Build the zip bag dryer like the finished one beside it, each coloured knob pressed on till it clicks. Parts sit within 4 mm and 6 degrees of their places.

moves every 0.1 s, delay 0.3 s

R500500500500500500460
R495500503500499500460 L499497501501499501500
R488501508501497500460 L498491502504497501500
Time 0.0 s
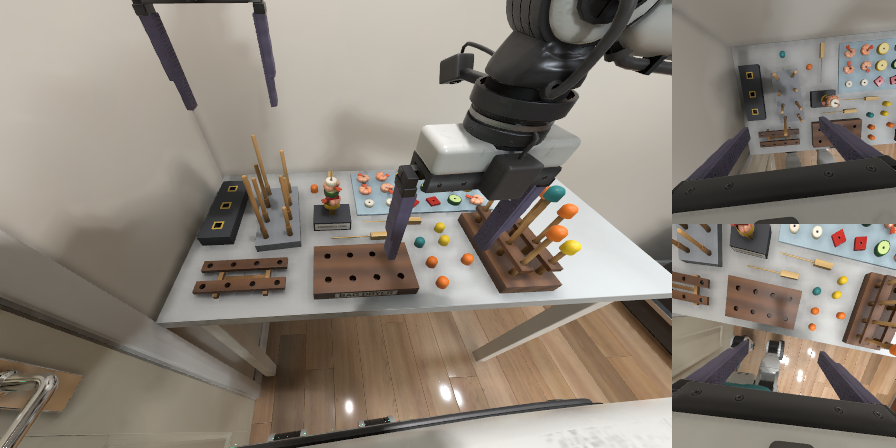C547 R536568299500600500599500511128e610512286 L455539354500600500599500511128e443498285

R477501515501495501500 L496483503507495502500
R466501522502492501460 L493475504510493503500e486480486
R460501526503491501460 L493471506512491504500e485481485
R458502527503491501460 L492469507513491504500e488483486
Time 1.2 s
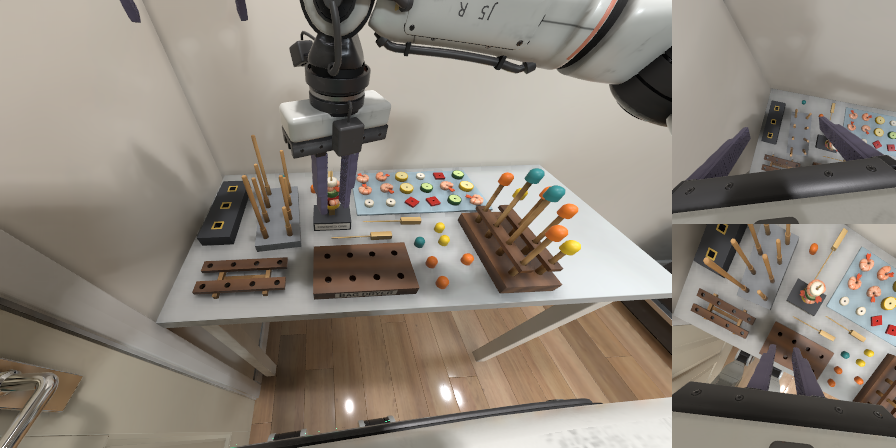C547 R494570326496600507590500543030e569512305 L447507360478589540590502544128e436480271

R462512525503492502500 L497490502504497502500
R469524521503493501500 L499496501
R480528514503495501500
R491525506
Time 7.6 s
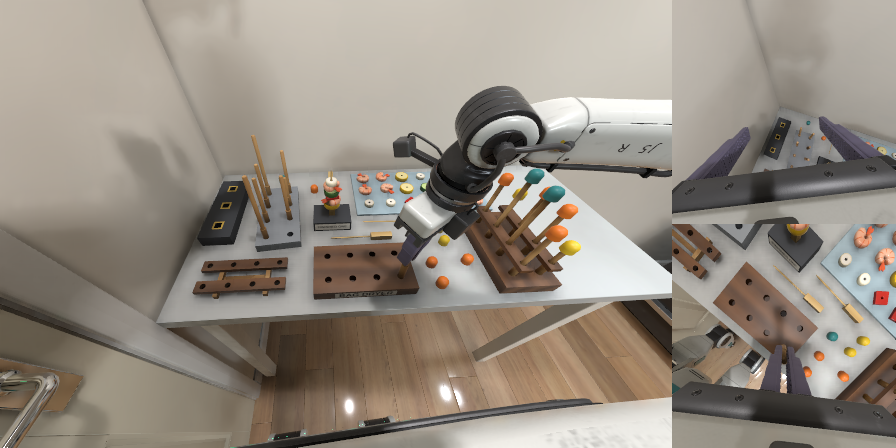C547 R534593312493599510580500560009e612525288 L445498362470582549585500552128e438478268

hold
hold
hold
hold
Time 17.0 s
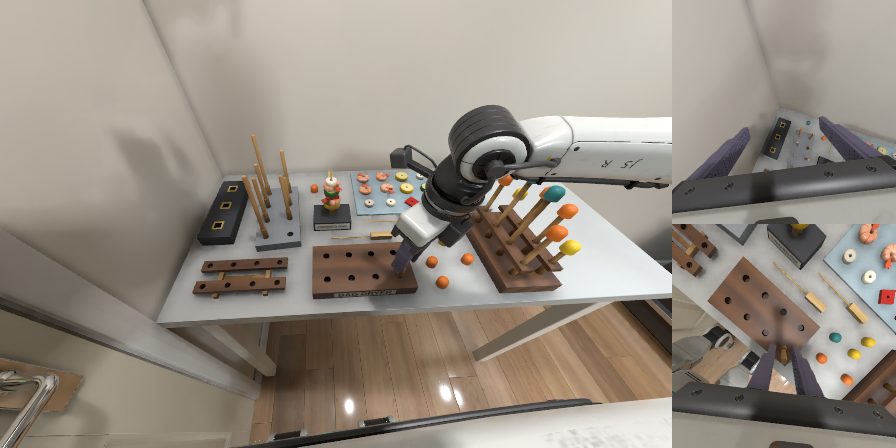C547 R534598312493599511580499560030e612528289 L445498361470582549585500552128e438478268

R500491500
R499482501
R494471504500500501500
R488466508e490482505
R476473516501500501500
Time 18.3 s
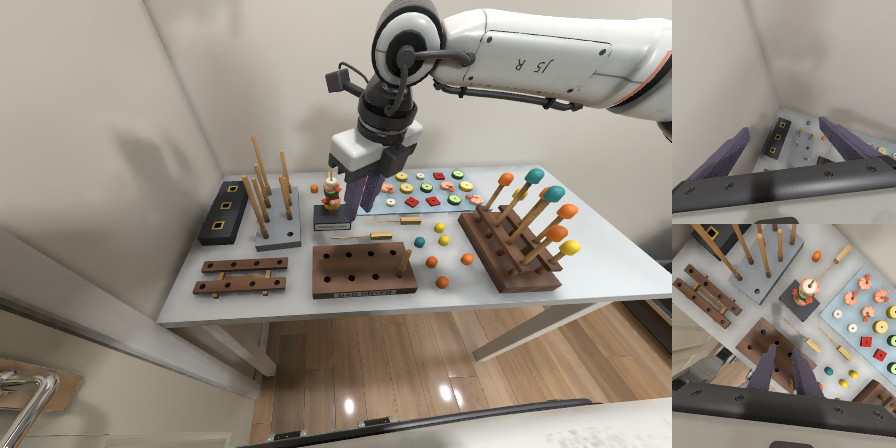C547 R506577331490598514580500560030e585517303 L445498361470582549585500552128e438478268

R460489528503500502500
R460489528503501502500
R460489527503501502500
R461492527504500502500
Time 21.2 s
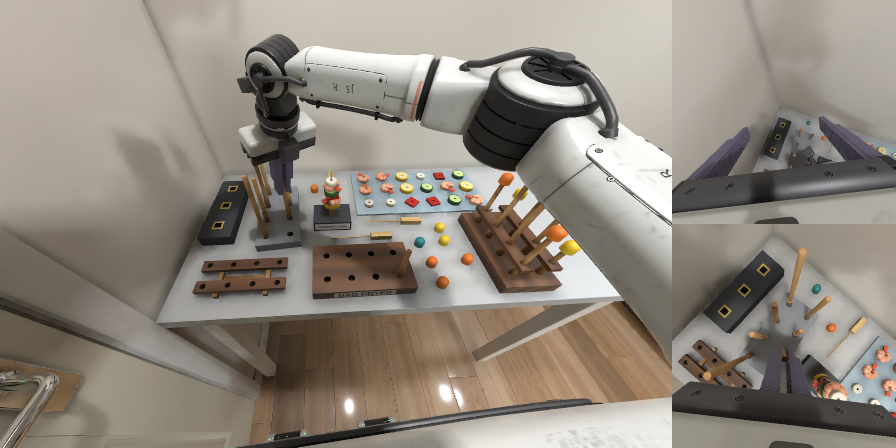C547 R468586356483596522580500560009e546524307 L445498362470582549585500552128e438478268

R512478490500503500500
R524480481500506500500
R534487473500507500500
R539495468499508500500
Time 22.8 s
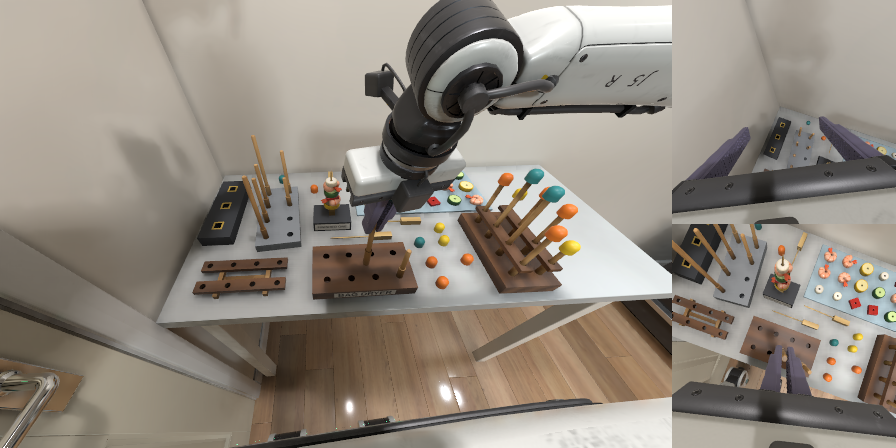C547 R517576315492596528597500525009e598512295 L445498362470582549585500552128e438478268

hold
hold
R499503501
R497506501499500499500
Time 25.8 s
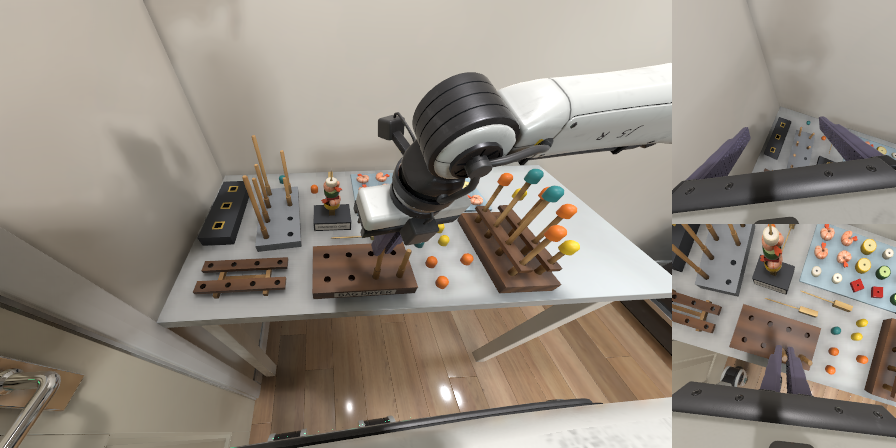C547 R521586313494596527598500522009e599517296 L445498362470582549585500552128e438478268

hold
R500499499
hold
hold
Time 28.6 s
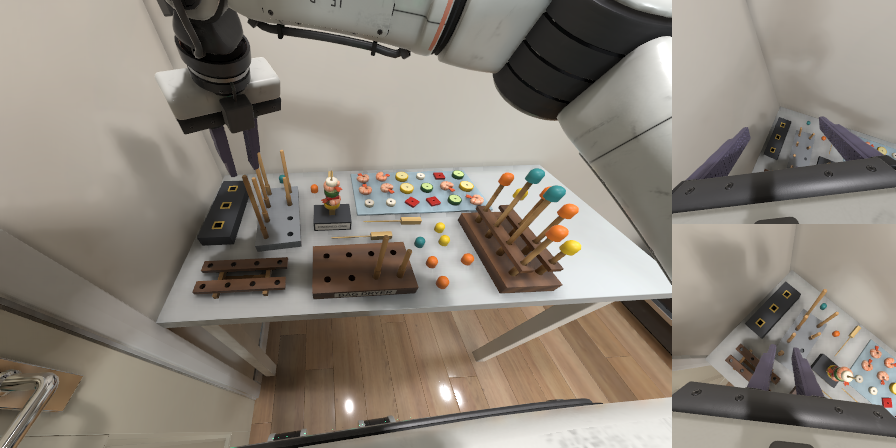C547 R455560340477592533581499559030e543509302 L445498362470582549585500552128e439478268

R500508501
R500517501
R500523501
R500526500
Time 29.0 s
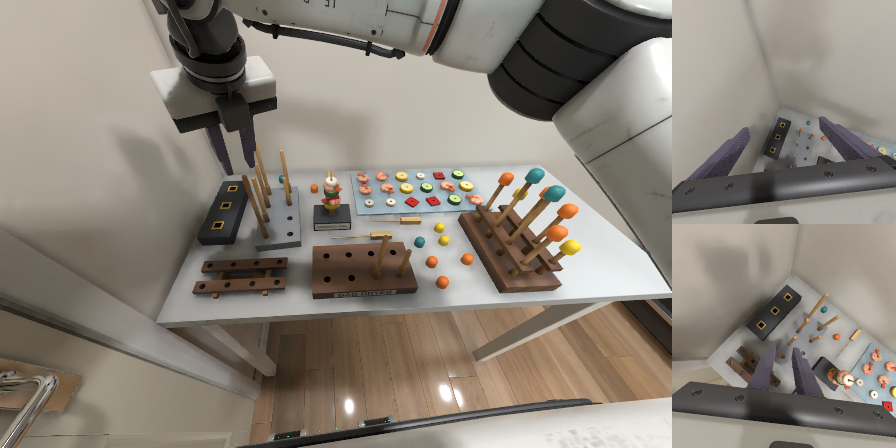C547 R455560340476591533580500559030e544510303 L445498362470582549585500552128e439478268

R500524500
R500519500
R501511500
hold
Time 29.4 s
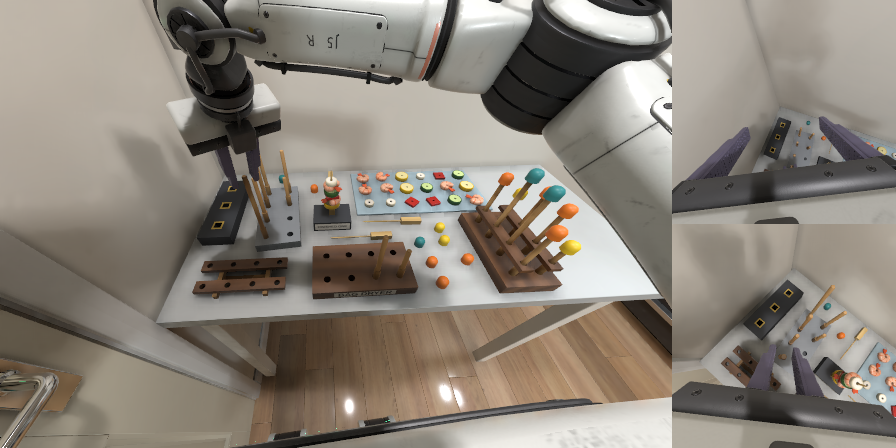C547 R455571341476591533580500559030e545514304 L445498362470582549585500552128e438478268

hold
R499500500499499500470
hold
R500500500500500500500
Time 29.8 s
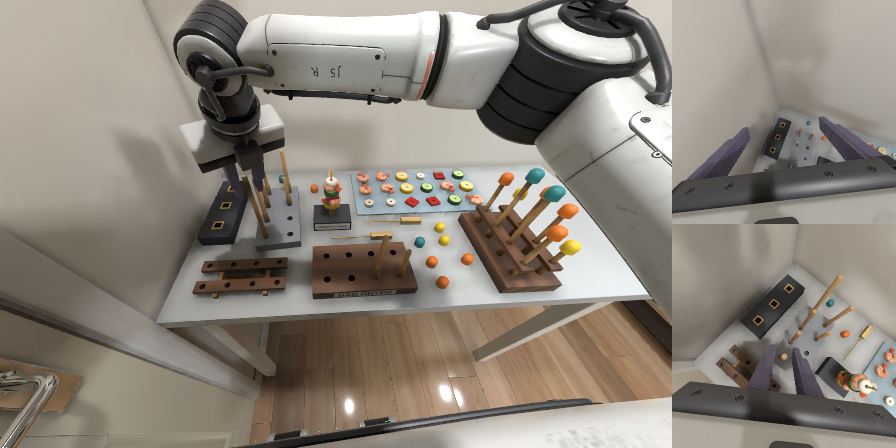C547 R455575341476591533580500559030e545516305 L445498362470582549585500552128e438478268

hold
hold
hold
R500498500
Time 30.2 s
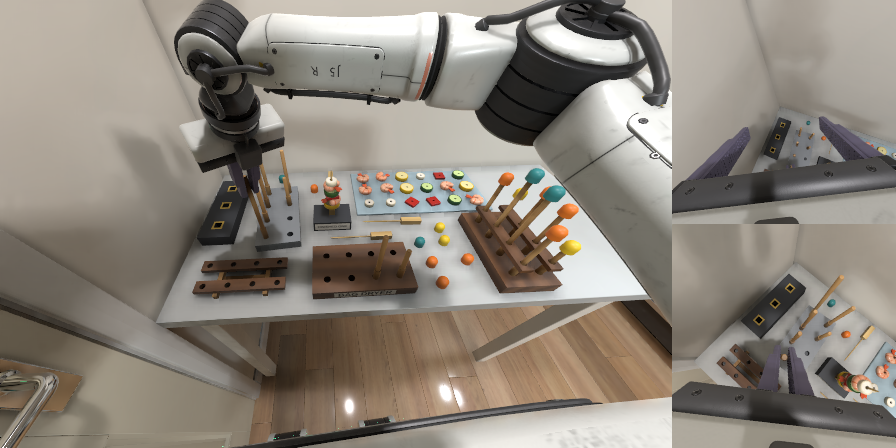C547 R455575341476591532580500560009e545516305 L445498362470582549585500552128e438478268

R500490500
R502482499
R514478497
R527478495
R539486492
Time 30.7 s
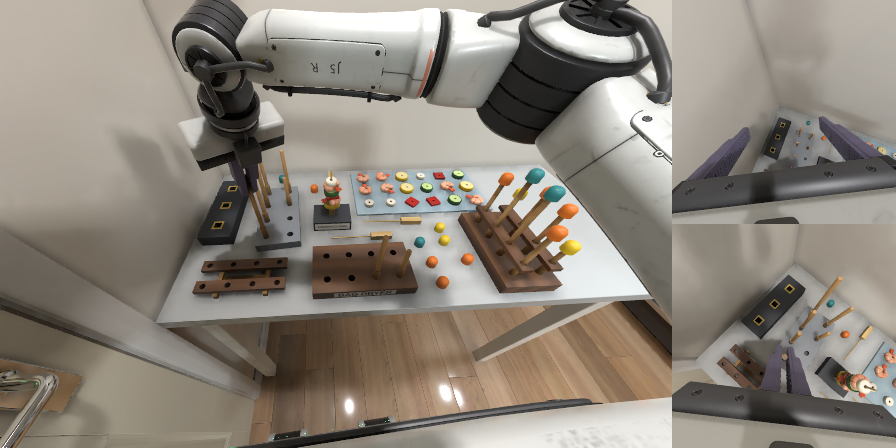C547 R455573341476591533580500560009e545515305 L445498362470582549585500552128e438478268

R547496490
R550500490
R550500490
R550500489
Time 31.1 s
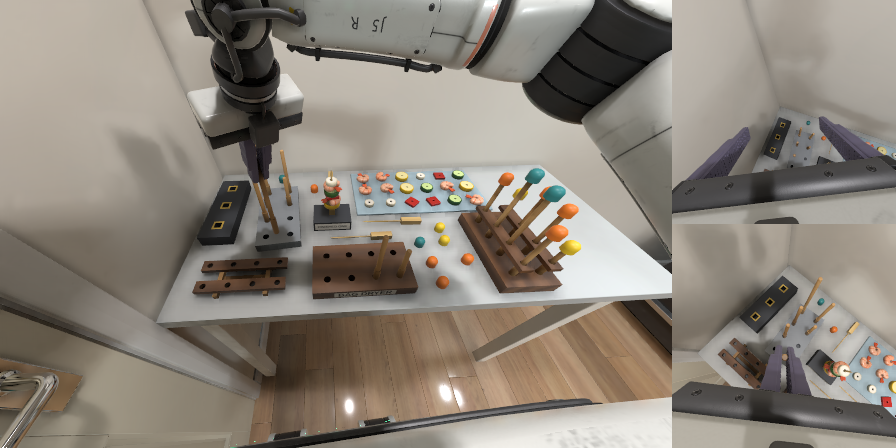C547 R468564338475591533580500560009e562510305 L445498362470582549585500552128e438478268

R550500489e548499487
R550500490e547501484
R550500490
R549500490
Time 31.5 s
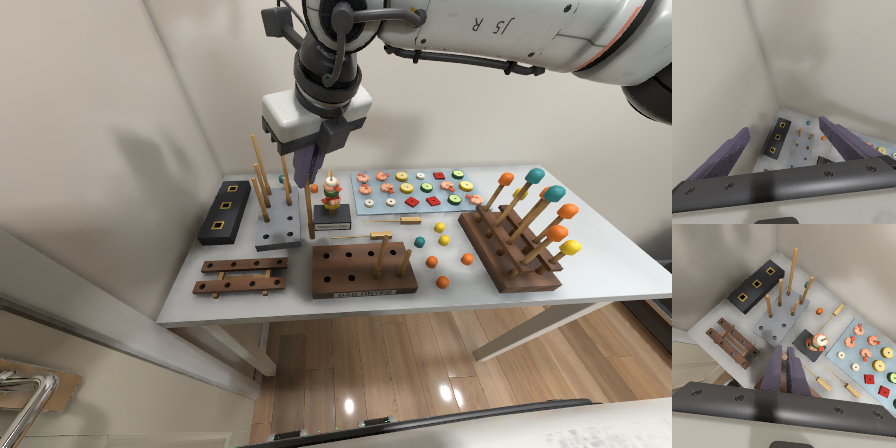C547 R490564333475591533580500560009e584511301 L445498362470582549585500552128e438478268

R545501491
R531506493
R516510496
R506508499
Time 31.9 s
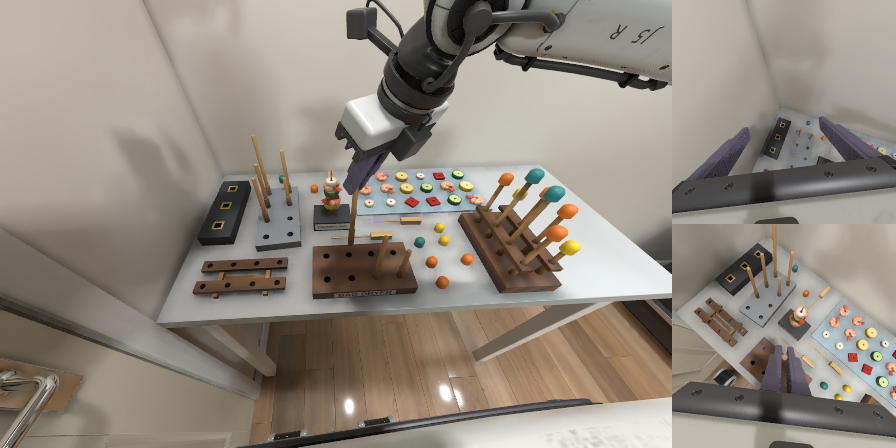C547 R512564329475591533580500560009e604515292 L445498362470582549585500552128e438478268

hold
hold
hold
R500503499
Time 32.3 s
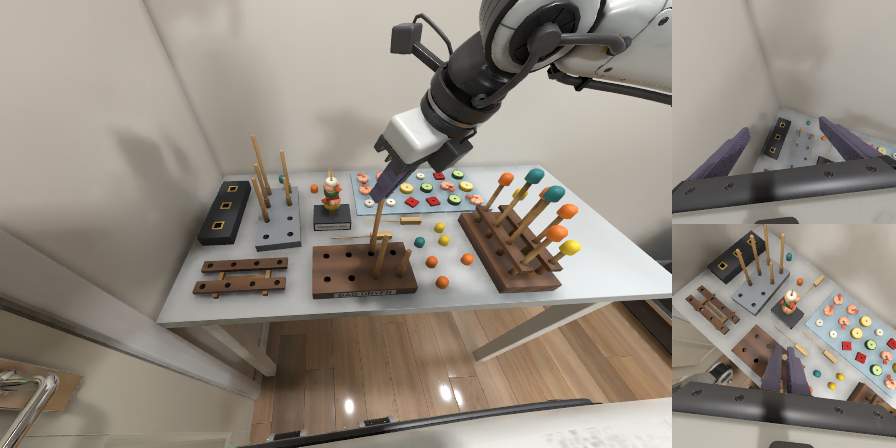C547 R519567327476591532580500560009e608517290 L445498362470582549585500552128e438478268

R500506499
R501507499
R500506499
R500504500
hold
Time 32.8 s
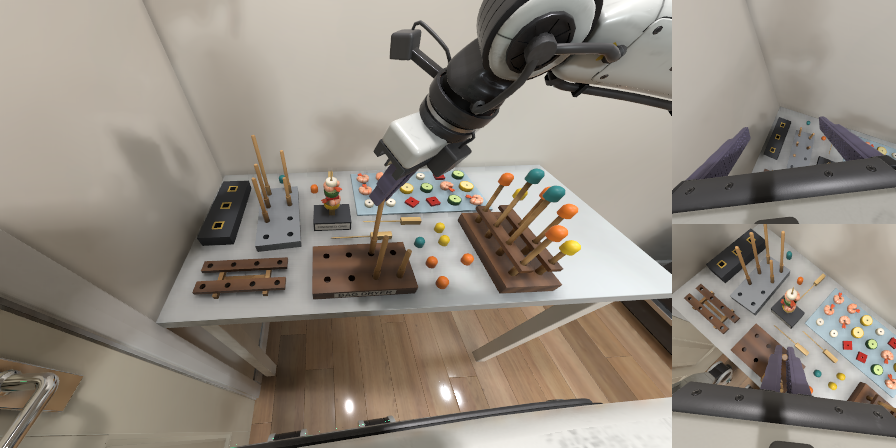C547 R519569327476591533580500560009e608518290 L445498362470582549585500552128e438478268

hold
hold
hold
hold
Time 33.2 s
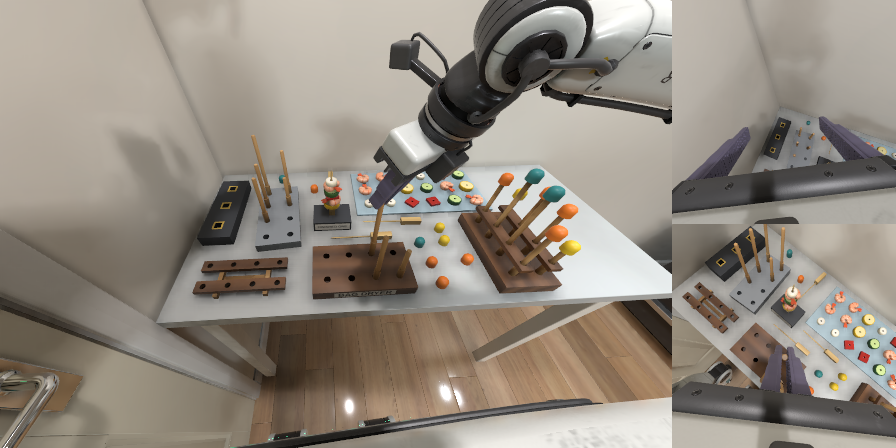C547 R519570327476591532580500560009e608518290 L445498362470582549585500552128e438478268

hold
R500503500
R500506500
R500508500
R499509500
R499512500
R500516500
R501519500
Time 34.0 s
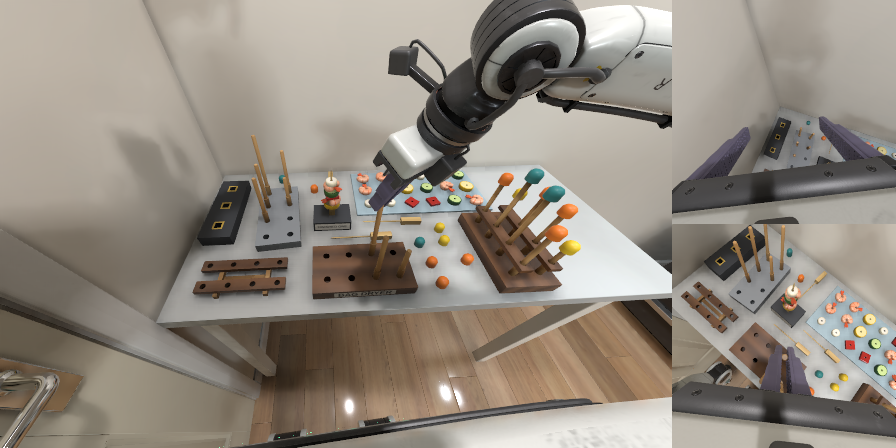C547 R519571327476591533580500560009e608519290 L445498362470582549585500552128e438478268

R501518500
hold
hold
hold
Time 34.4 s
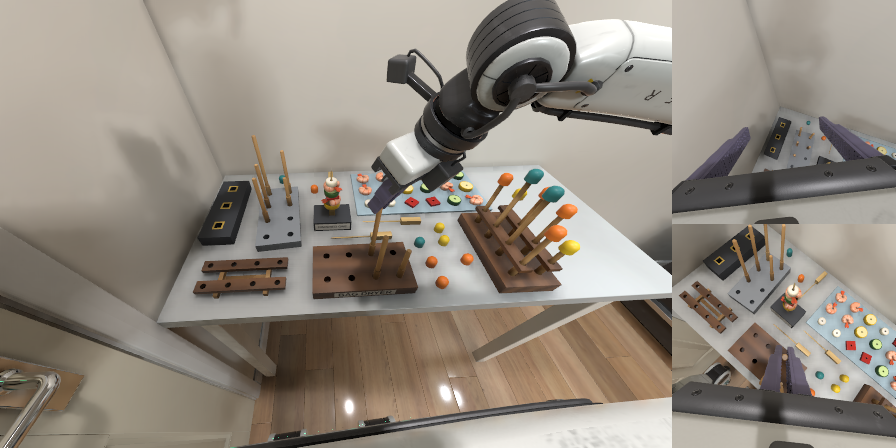C547 R519574328475591534580500560009e609521291 L445498362470582549585500552128e438478268

R501508499
R501506499e499498500
R501503499
R501501499499500499521
R501500499
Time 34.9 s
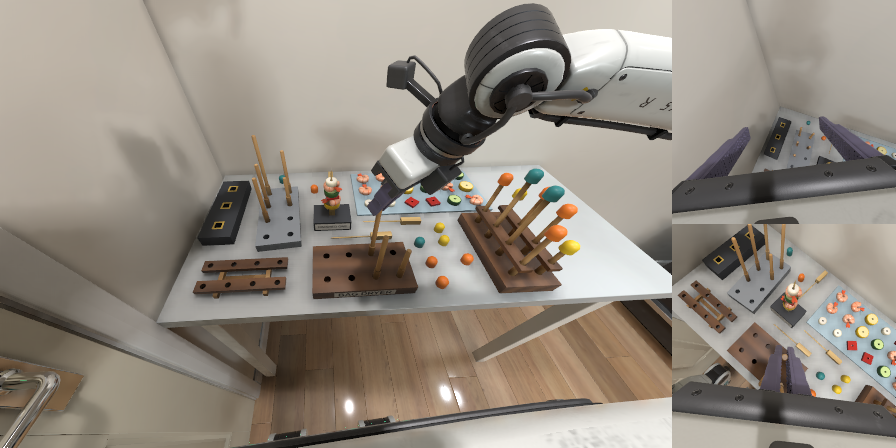C547 R519574328475591534580500560009e609520290 L445498362470582549585500552128e438478268

hold
hold
hold
hold
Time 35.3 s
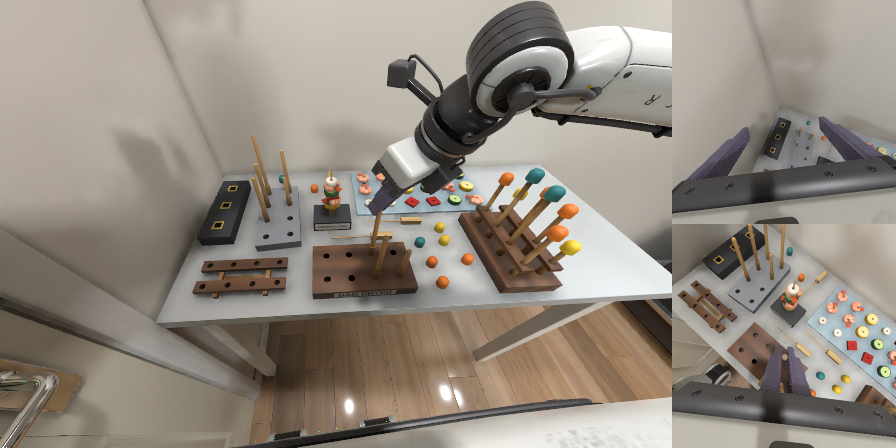C547 R519574327475591534580500560009e609520290 L445498362470582549585500552128e439478268

R499498500499500500500
R499491500
R499482501
R494473503
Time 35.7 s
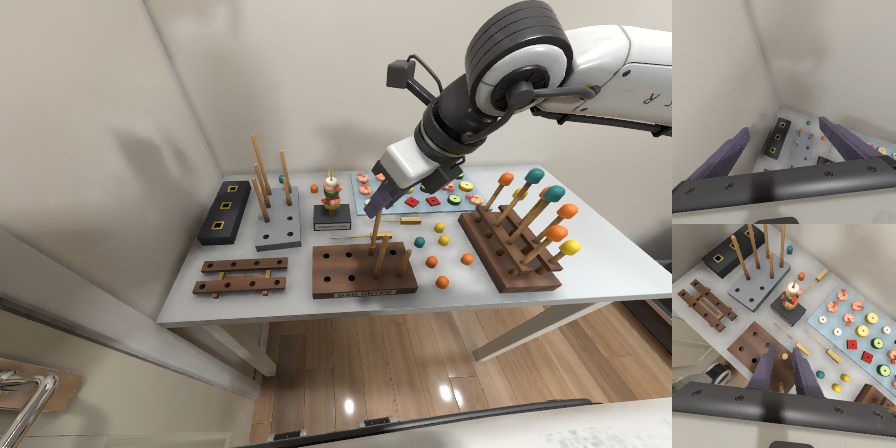C547 R519574327476591533580500560030e609520290 L445498362470582549585500552128e438478268

R487469506
R473482511
R461499516e464490520
R456508519e459492520
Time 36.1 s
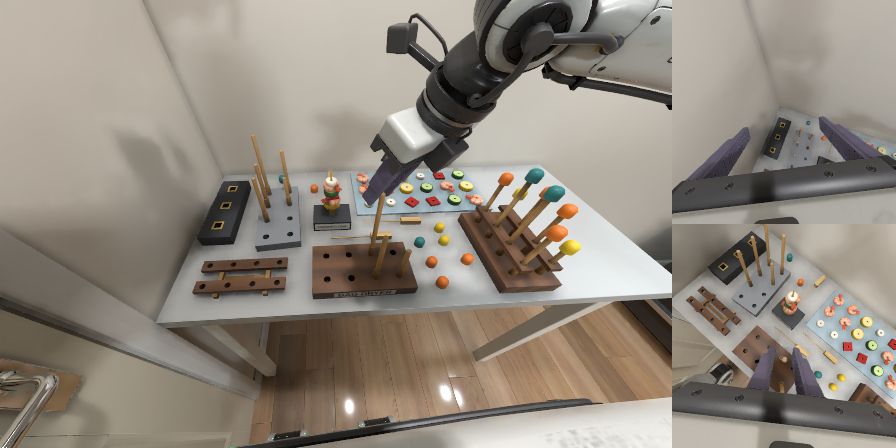C547 R516563328476591532580500560030e605515291 L445498362470582549585500552128e438478268

R456507519e458496518
R456507518
R456507518
R455508519
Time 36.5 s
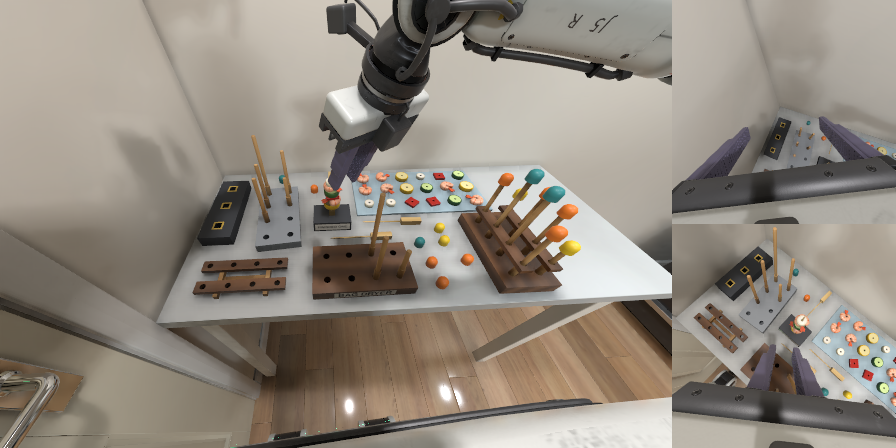C547 R498564336476592532580500560030e587511300 L445498362470582549585500552128e438478268

R455508519
R456507519
R456507519
R456507519
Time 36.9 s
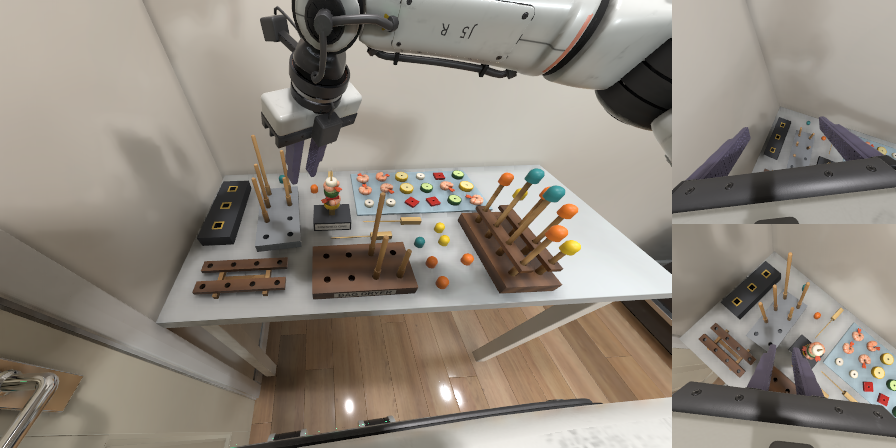C547 R478567344476592532580500560030e567513305 L445498361470582549585500552128e438478268

R458507518
R467505514
R478503510
R490501506
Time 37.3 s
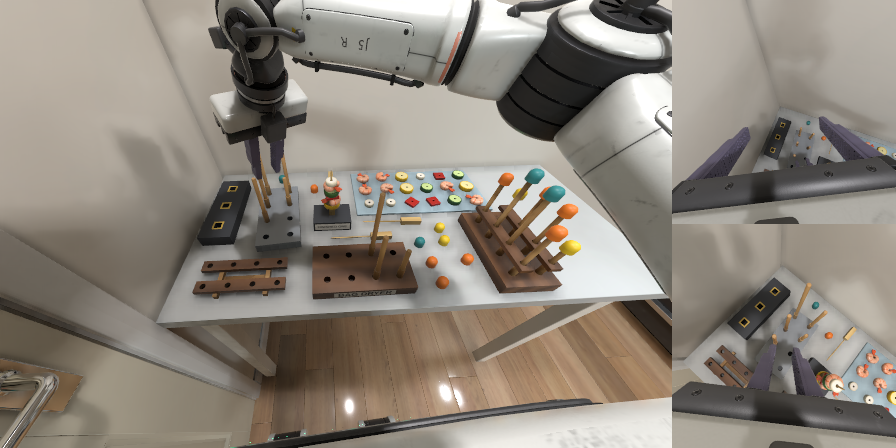C547 R459570352476592531580500560030e545516305 L445498362470582549585500552128e438478268

hold
hold
hold
R500509500
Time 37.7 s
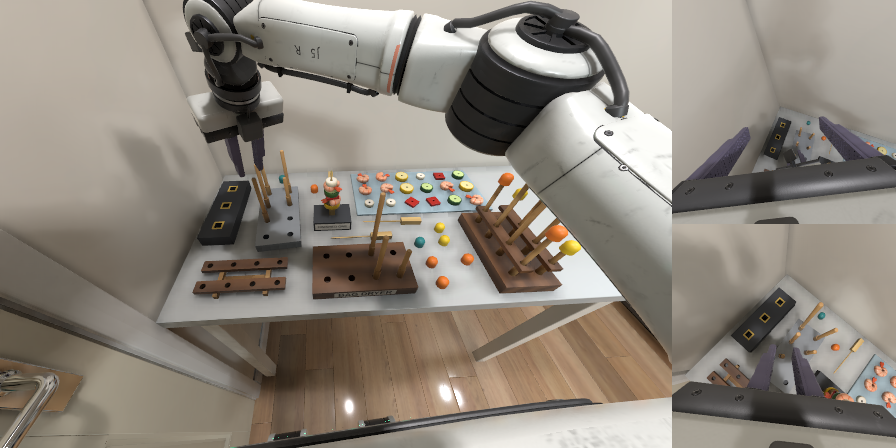C547 R453571355476592532580500560030e538518304 L445498362470582549585500552128e438478268

R500517500
R500524500501501500500
R500527500
R500525500
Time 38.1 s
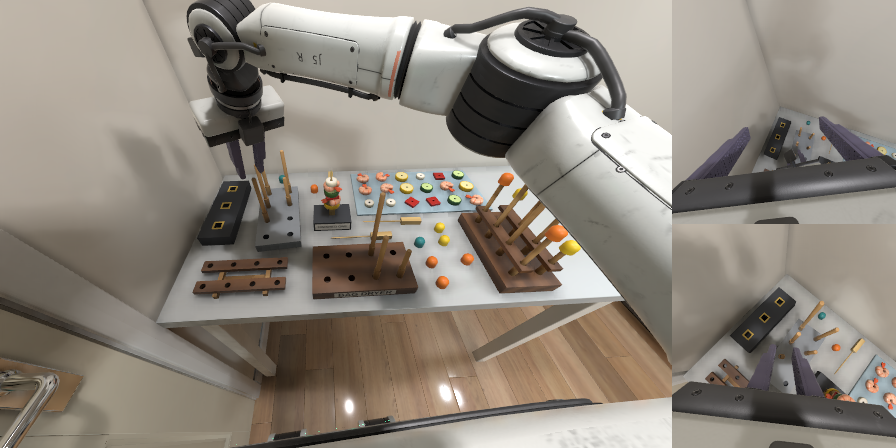C547 R453575355476591532580500560030e538519304 L445498362470582549585500552128e438478268

R500519500
R499510500
R499503500
hold
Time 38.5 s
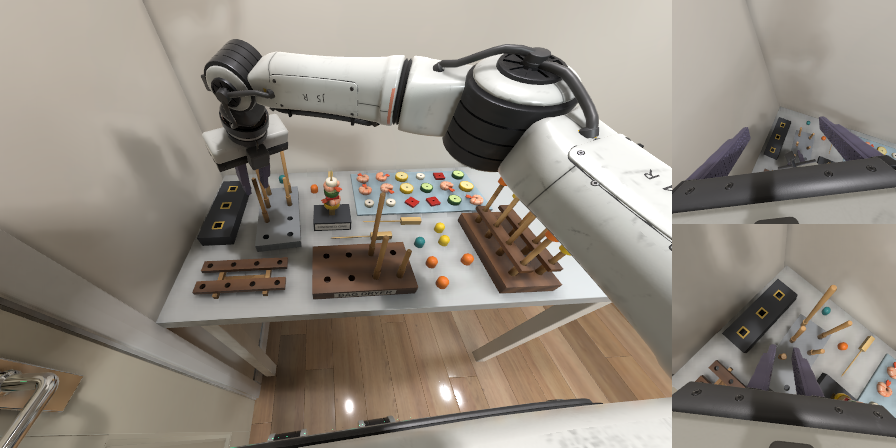C547 R453585355476591533581500559030e539524306 L445498362470582549585500552128e438478268

R500500500500500500470
hold
hold
hold
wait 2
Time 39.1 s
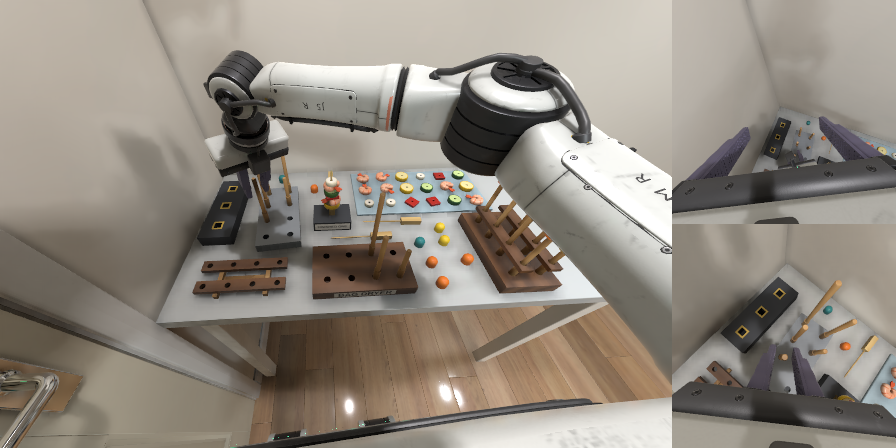C547 R452586355476591534581500559030e539525306 L445498362470582549585500552128e438478268

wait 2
R500498500
R500490499
R502481498
R513477490500502500500
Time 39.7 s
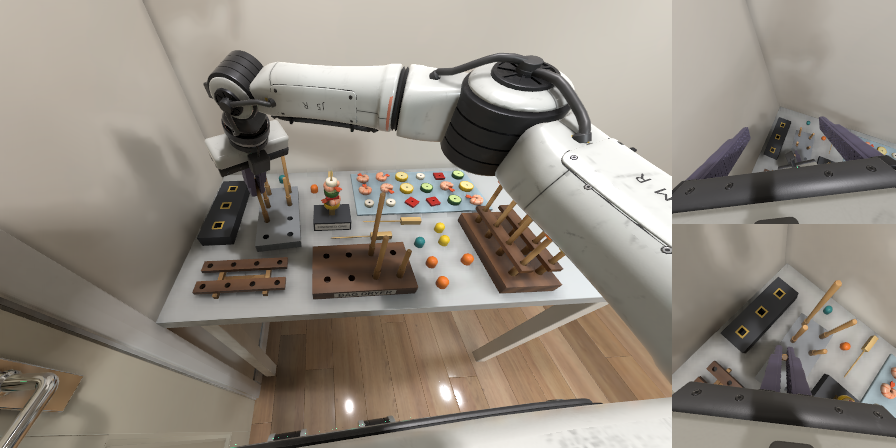C547 R453586355476591533581500559009e539524306 L445498362470582549585500552128e438478268

R525479481500505500500
R534487474500508500500
R540496470499509499500
R542500468499509499500
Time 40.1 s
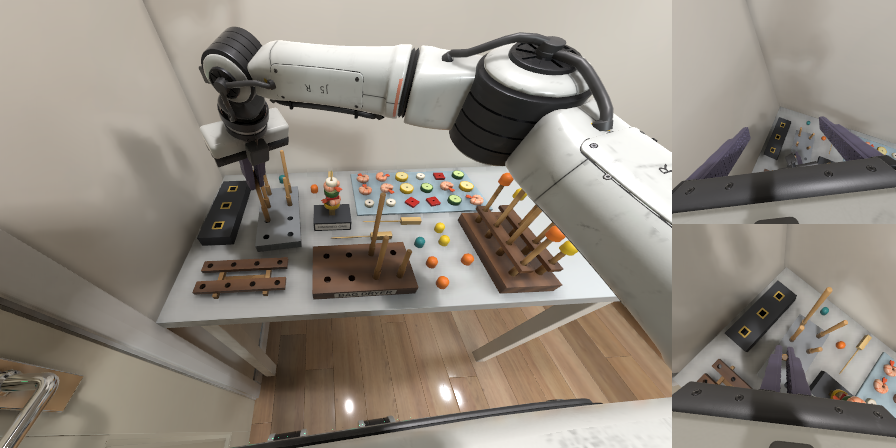C547 R457578352476591535582500557009e546518306 L445498362470582549585500552128e439478268

R543501467499509499500
R543501467499510500500
R543500467498510500500e534489493
R542500467498509499500e531488491
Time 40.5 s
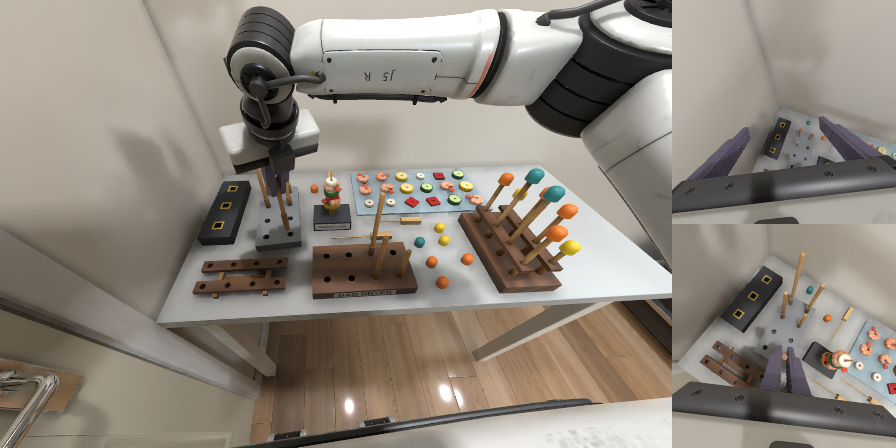C547 R474576338481591538589499546009e563513306 L445498362470582549585500552128e438478268

R543501467499509499500
R542501467499510499500
R539501469499509499500
R527506478499506499500
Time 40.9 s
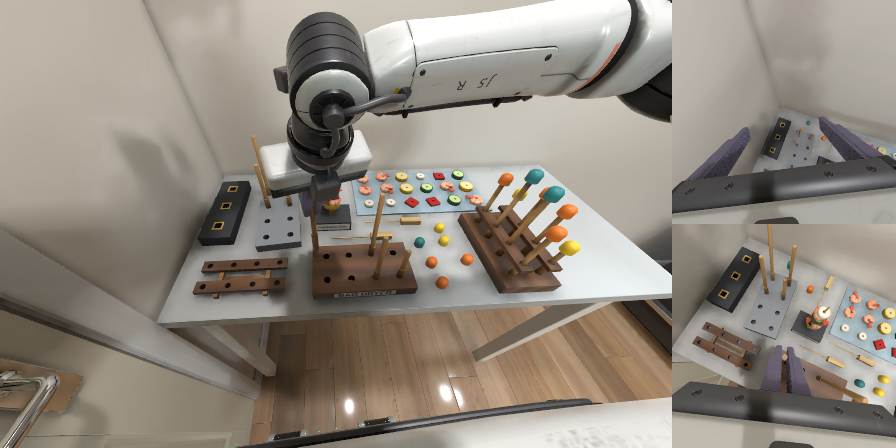C547 R492576324486591539594500533009e578509302 L445498362470582549585500552128e438478268

R515510489499504500500
R506508495
hold
hold
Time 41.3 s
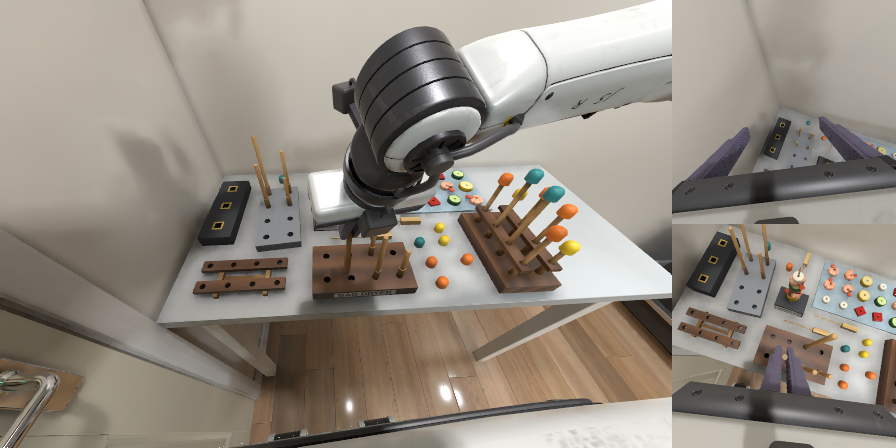C547 R507577313491591541597500522009e587508299 L445498362470582549585500552128e438478268

R500500500
R500501501
R500504501
R500506501
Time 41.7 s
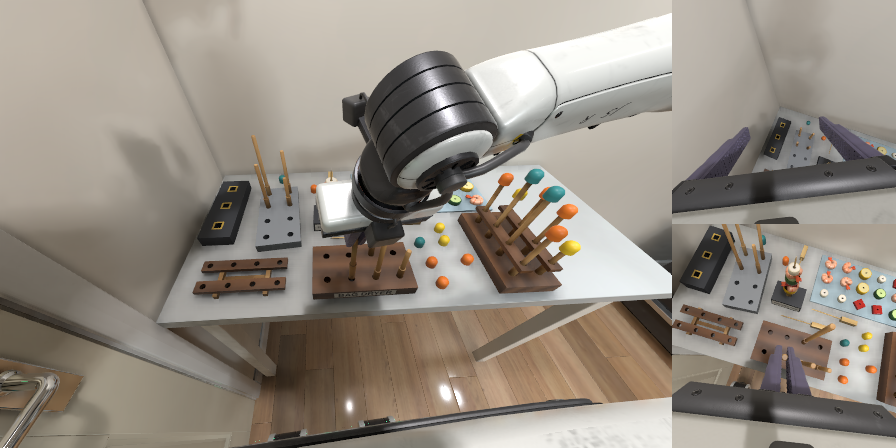C547 R508579312491591540598500521009e587509299 L445498362470582549585500552128e438478268

R500507501
R500506501
hold
R500501500
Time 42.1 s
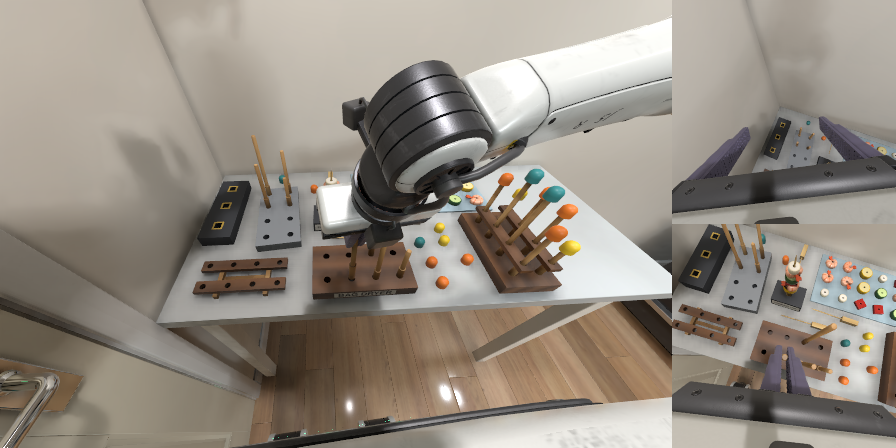C547 R508580312491591540598500521009e587510300 L445498362470582549585500552128e438478268

hold
hold
R500503499
R500505499
R500507499
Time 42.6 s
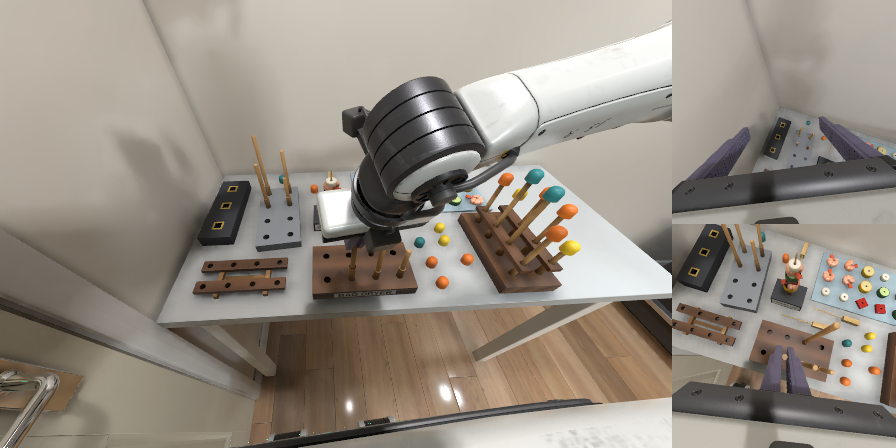C547 R508582312491591540598500521009e587510300 L445498362470582549585500552128e438478268

R501507499
R501507499
R500508499
R500508499
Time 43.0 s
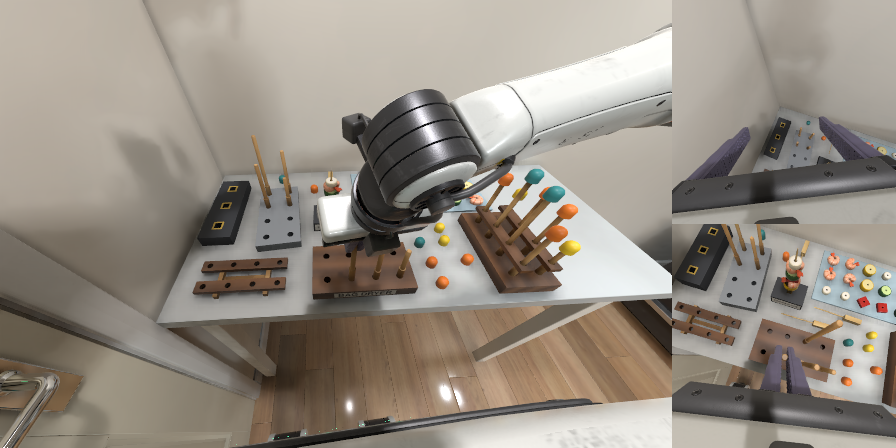C547 R508584312491591540598500521009e586512300 L445498362470582549585500552128e438478268

R500509499
R500512499
R500514499
hold
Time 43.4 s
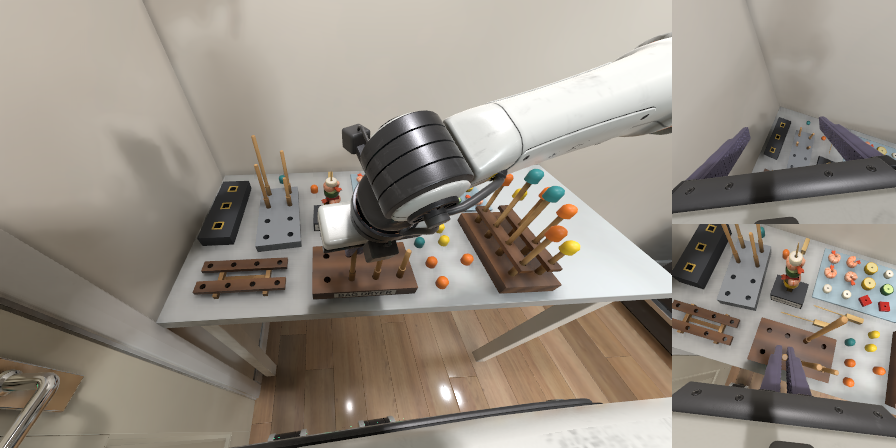C547 R508586312491591541598500521009e586513301 L445498362470582549585500552128e438478268

R501514499
hold
hold
hold
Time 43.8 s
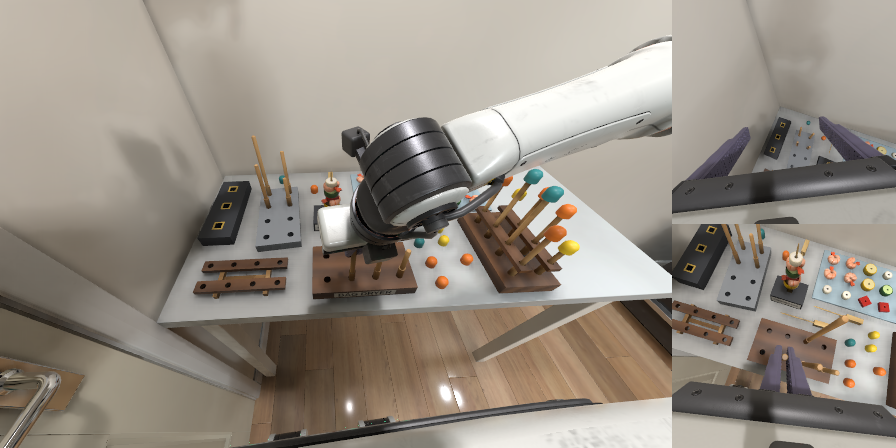C547 R507586312491590542598500521009e586513302 L445498362470582549585500552128e438478268

R501514498
hold
hold
hold
R500510499498500499514
